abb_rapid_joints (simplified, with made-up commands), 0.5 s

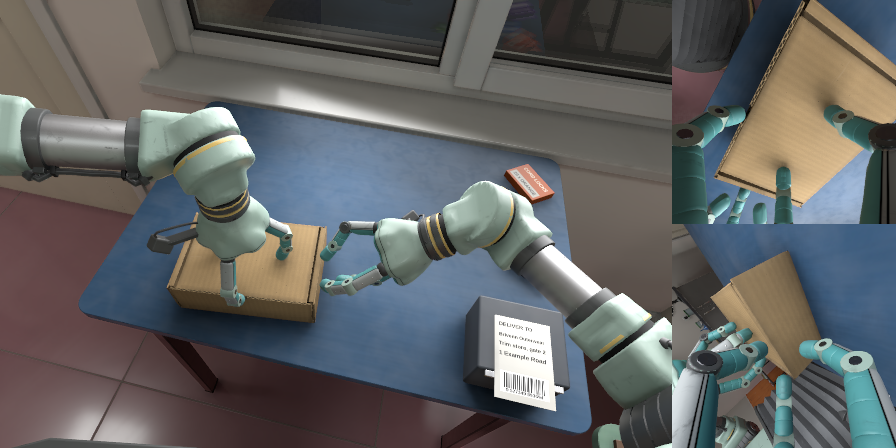R joints 70 56 -77 91 -70 76 -36, 493 -178 79, -7 82 -57, -84 -36 -41, 39, tips 0 -27 146, 24 13 147, -24 14 147. L joints 103 5 -106 86 -103 90 108, 494 -46 84, 2 -1 -100, 54 84 0, 90, tips 0 54 147, 46 -26 147, -46 -27 147. Torso joints 202. Base. Camera 193 -183 620, 58 1 -81, 6 -100 2
T_ROB_R: MoveAbsJ [70.4,55.6,-76.7,90.9,-69.9,75.9,-36.0], v10, fine, tool0;
T_ROB_R: g_MoveTo 39.0;
T_ROB_R: Set_thumb [0.0,-27.4,146.1];
T_ROB_R: Set_index [23.8,13.3,146.9];
T_ROB_R: Set_middle [-24.1,13.9,146.5];
T_ROB_L: MoveAbsJ [102.8,4.8,-106.0,85.9,-103.4,89.9,108.5], v10, fine, tool0;
T_ROB_L: g_MoveTo 90.4;
T_ROB_L: Set_thumb [0.0,53.7,146.5];
T_ROB_L: Set_index [45.6,-26.3,146.7];
T_ROB_L: Set_middle [-45.9,-27.2,146.6];
Set_torso [201.6];
Set_base [0.0,0.0,0.0];

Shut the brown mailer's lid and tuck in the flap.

T_ROB_R: MoveAbsJ [66.7,66.9,-74.4,105.6,-70.7,63.6,-28.9], v150, fine, tool0;
T_ROB_R: g_MoveTo 29.8;
T_ROB_R: Set_thumb [0.0,-26.4,146.1];
T_ROB_R: Set_index [20.5,11.2,145.8];
T_ROB_R: Set_middle [-20.9,12.8,145.4];
T_ROB_L: MoveAbsJ [105.4,5.5,-105.3,85.8,-101.3,92.3,104.7], v30, fine, tool0;
T_ROB_L: g_MoveTo 88.5;
T_ROB_L: Set_thumb [0.0,52.7,146.6];
T_ROB_L: Set_index [45.9,-26.6,146.7];
T_ROB_L: Set_middle [-42.8,-27.5,146.6];
Set_base [0.1,-0.1,0.0];
